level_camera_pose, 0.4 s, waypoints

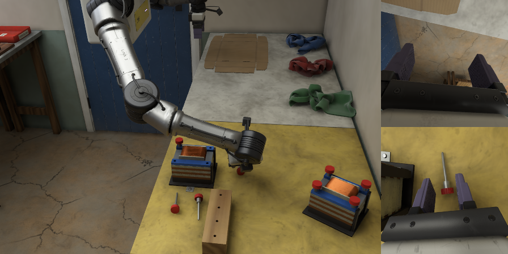R 125 741 955, -7 76 64, 99 0 10, 37. L 16 614 1815, 0 100 0, -13 0 -99, 94. Base. Camera 793, -2 54 84, 100 4 0
R531685489493576564599500510037 L504654704500600500487500401094 B500500500

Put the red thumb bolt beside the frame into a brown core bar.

R532692489
